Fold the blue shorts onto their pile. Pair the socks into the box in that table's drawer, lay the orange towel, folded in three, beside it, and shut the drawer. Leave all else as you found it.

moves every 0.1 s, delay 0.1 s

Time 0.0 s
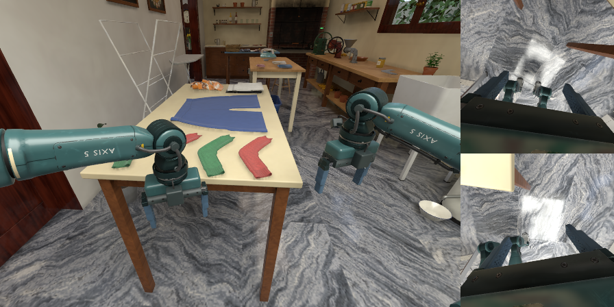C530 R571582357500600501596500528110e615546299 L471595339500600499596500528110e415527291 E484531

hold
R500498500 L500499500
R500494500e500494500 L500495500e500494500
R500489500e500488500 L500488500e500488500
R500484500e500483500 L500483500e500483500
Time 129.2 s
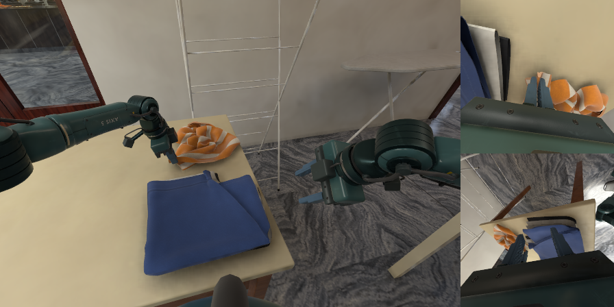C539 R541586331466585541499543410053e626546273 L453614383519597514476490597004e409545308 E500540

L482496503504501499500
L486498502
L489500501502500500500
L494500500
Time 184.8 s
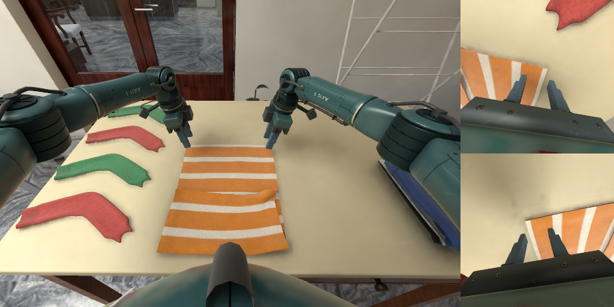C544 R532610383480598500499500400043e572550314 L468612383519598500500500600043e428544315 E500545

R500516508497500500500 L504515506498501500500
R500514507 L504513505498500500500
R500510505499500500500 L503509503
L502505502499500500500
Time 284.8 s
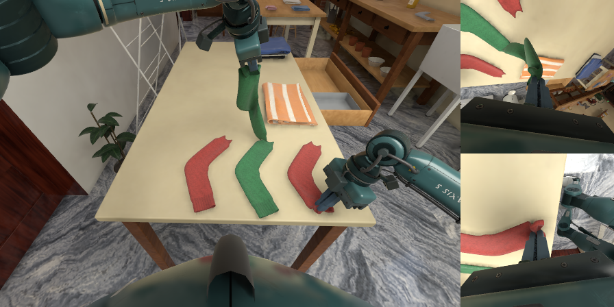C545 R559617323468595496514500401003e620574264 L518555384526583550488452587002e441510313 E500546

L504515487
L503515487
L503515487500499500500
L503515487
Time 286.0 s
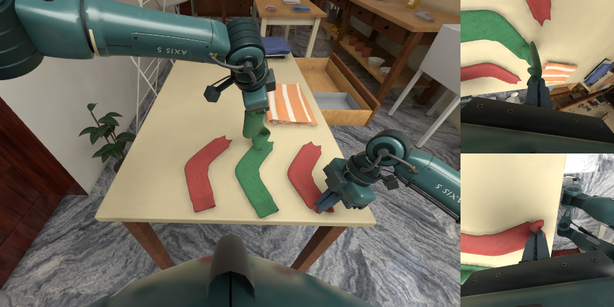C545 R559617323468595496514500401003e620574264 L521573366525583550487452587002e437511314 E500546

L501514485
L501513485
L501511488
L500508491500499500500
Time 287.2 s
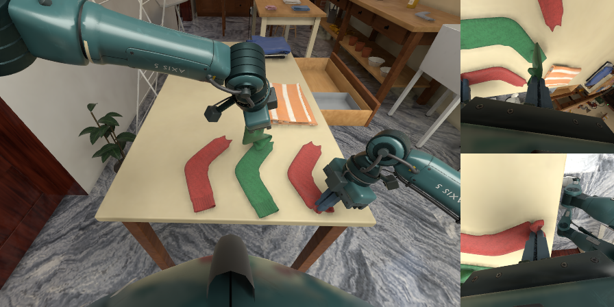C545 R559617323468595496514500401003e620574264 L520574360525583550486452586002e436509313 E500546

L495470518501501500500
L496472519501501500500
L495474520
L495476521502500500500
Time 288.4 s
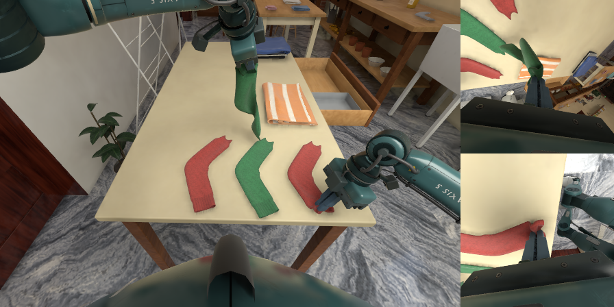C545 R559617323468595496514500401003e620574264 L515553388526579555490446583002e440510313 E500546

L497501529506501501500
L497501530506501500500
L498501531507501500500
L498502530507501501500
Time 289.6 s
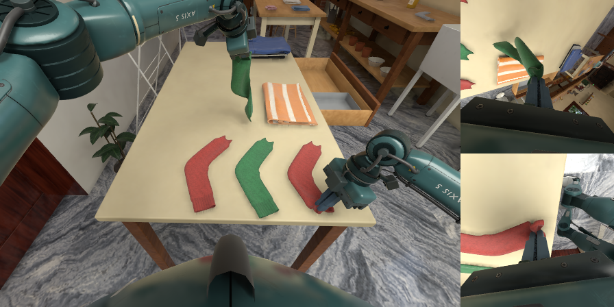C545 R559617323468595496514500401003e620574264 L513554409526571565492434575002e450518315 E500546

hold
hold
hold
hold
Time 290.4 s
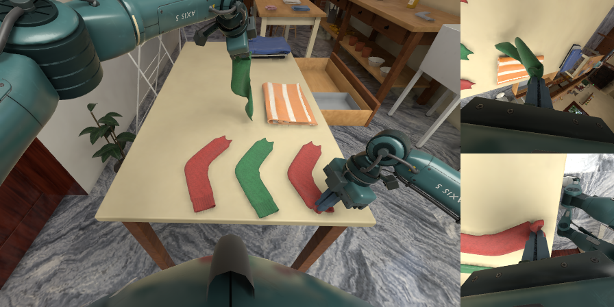C545 R559617323468595496514500401003e620574264 L513554409526571565492434575002e450518315 E500546

hold
hold
hold
hold
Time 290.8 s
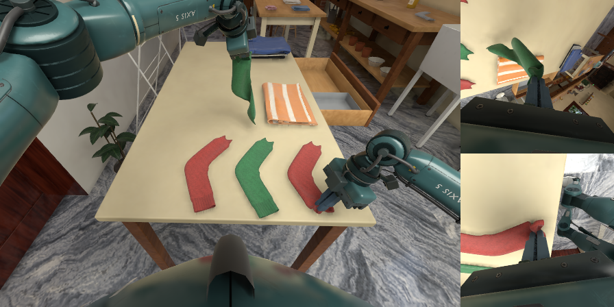C545 R559617323468595496514500401003e620574264 L513554409526571565492434575002e450518315 E500546

hold
hold
hold
hold
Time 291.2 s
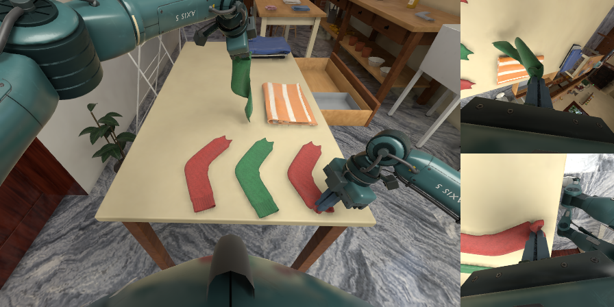C545 R559617323468595496514500401003e620574264 L513554409526571565492434575002e450518315 E500546

hold
hold
hold
hold
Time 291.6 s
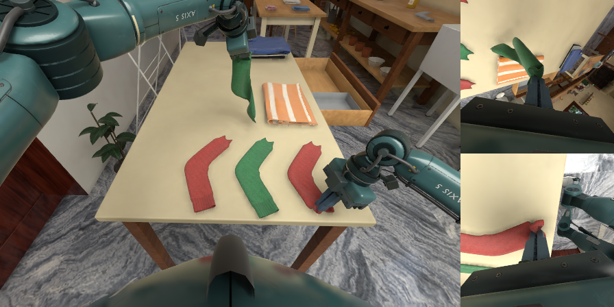C545 R559617323468595496514500401003e620574264 L513554409526571565492434575002e450518315 E500546

hold
hold
hold
hold
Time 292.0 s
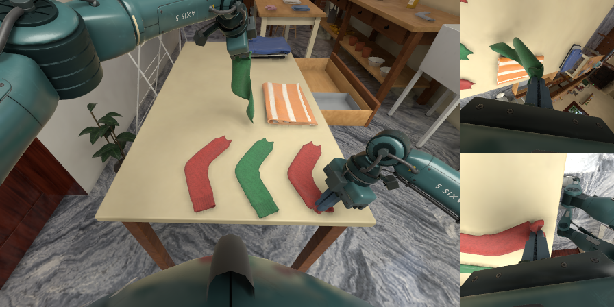C545 R559617323468595496514500401003e620574264 L513554409526571565492434575002e450518315 E500546

hold
hold
hold
hold
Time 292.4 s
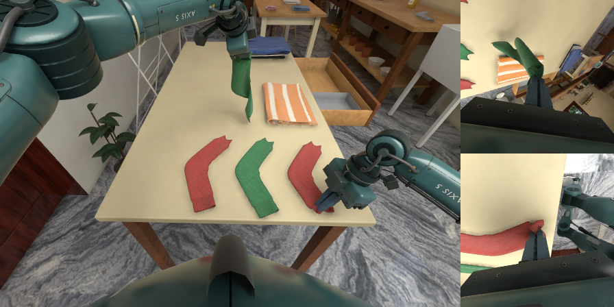C545 R559617323468595496514500401003e620574264 L513554409526571565492434575002e450518315 E500546

hold
hold
hold
hold
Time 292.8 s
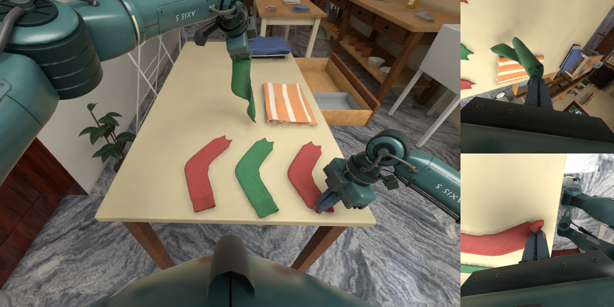C545 R559617323468595496514500401003e620574264 L513554409526571565492434575002e450518315 E500546

hold
hold
hold
hold
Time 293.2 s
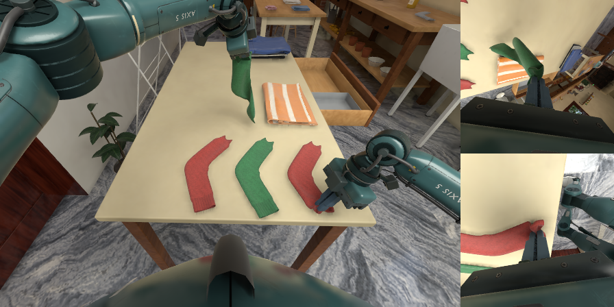C545 R559617323468595496514500401003e620574264 L513554409526571565492434575002e450518315 E500546

hold
hold
hold
hold
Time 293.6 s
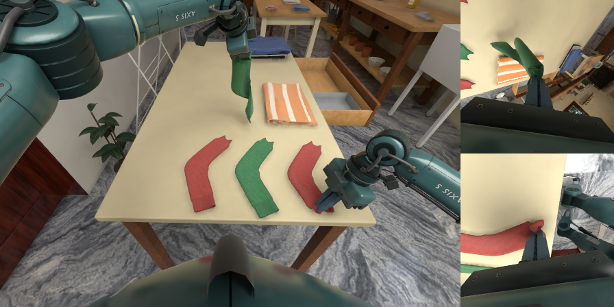C545 R559617323468595496514500401003e620574264 L513554409526571565492434575002e450518315 E500546

hold
L505500500
L511500499501499501500
L517501497502498501500
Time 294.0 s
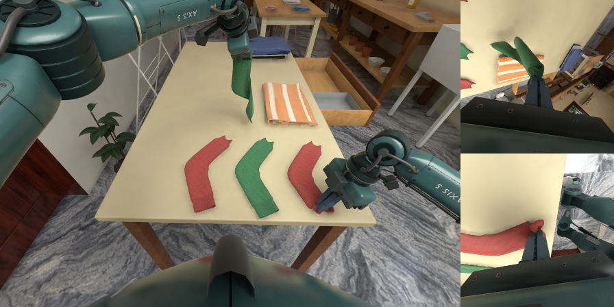C545 R559617323468595496514500401003e620574264 L515554409526571566492434575002e453518315 E500546

L520501497502497501500
L519502497502497500500
L518504497502498500500
L516504497503498500500
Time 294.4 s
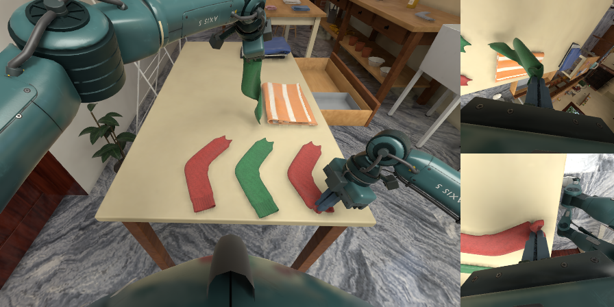C545 R559617323468595496514500401003e620574264 L523555407523569568490432572002e460519314 E500546

L514504498503497501500
L512505498502497501500
L509508498501497500500
L507513499501497500500
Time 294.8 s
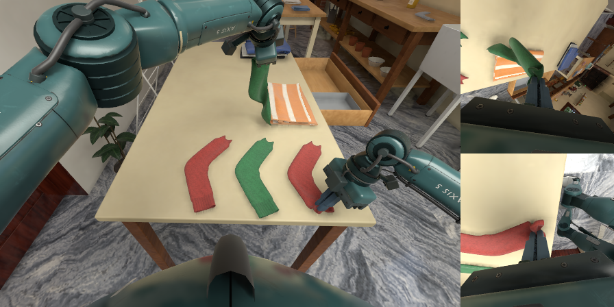C545 R559617323468595496514500401003e620574264 L528557406519567571487430570002e465520313 E500546

L507517499500497500500
L505518498500497500500
L502516499500497500500
L497513499499498500500
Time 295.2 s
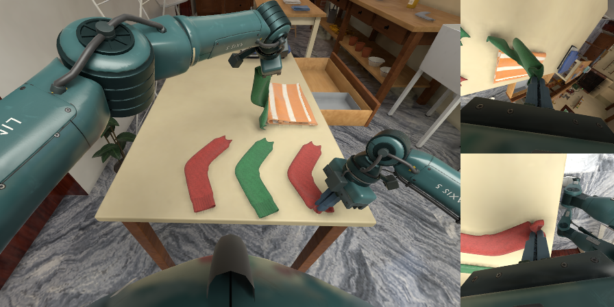C545 R559617323468595496514500401003e620574264 L530564405516567572484429569002e468523313 E500546

L492510498498499500500
L486507498498498499500
L482506498498498499500
L480506497e478490504
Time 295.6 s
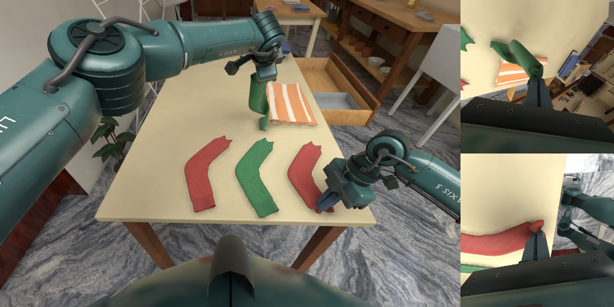C545 R559617323468595496514500401003e620574264 L525567404515569571482431571002e462522314 E500546

L479505497498499500500
L480505497498498499500
L482506496498498499500
L485506495498499500500
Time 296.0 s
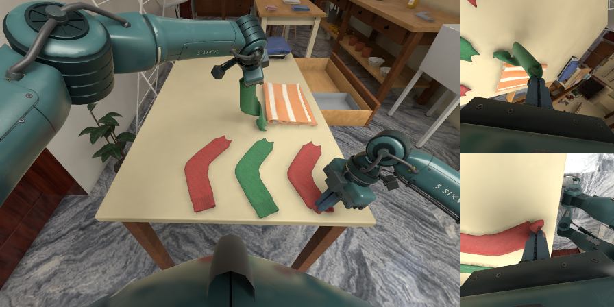C545 R559617323468595496514500401003e620574264 L518569403514570570480433572002e455520315 E500546

L488506494497500500500
L490507492497501499500
L491507490497501499500
L490507489498501499500
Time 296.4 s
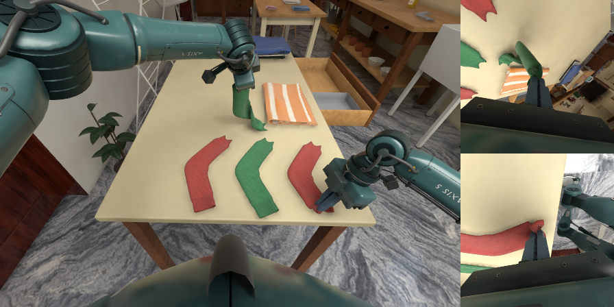C545 R559617323468595496514500401003e620574264 L512572399515573567480436574002e446518316 E500546

L491507487497501500500
L492507485497502500500
L493507484497502499500
L493507483498501499500
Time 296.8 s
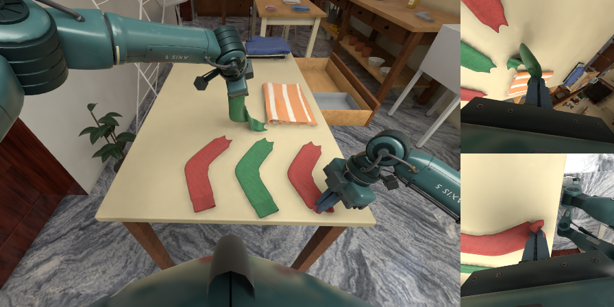C545 R559617323468595496514500401003e620574264 L508575393518575564481439577002e439516315 E500546

L494507483498501499500
L497506485497501500500
L498505489
L499502494499500500500
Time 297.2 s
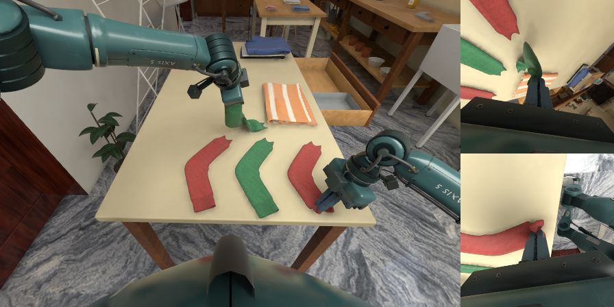C545 R559617323468595496514500401003e620574264 L507577387519577561482442579002e435515315 E500546

hold
L500500500
hold
hold
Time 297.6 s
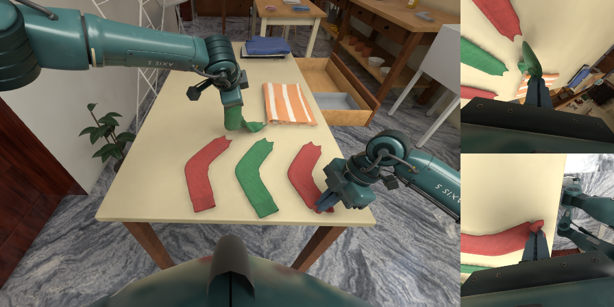C545 R559617323468595496514500401003e620574264 L506577386519577561482442579002e434515314 E500546

hold
hold
L501501501
hold
hold
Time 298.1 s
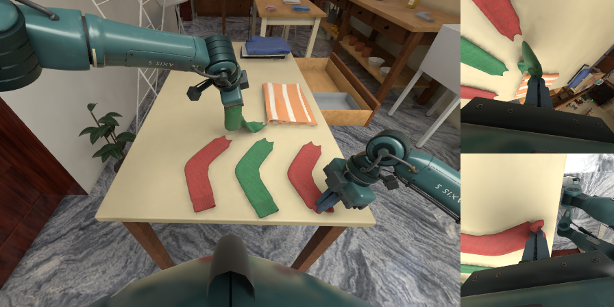C545 R559617323468595496514500401003e620574264 L507578387519577561482442579002e434515314 E500546

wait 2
L500501496
L501503492499500499500
L501505488
L502506485499501500500
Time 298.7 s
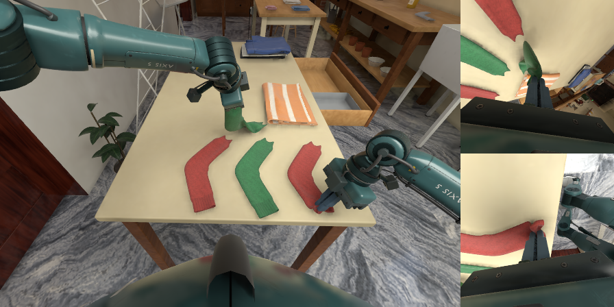C545 R559617323468595496514500401003e620574264 L507578385519577561482442579002e434515314 E500546

L502506483498501500500
L501506484
L502507484498500499500
L502508484e498495498
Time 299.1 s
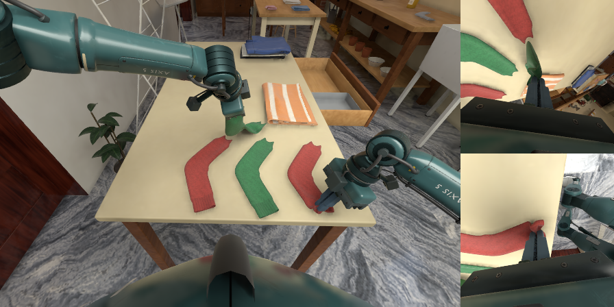C545 R559617323468595496514500401003e620574264 L507581377520578559482444581002e431514314 E500546

L503508483498501500500e499497499
L503507483498501500500e498498499
L503508484
L503508485498500499500
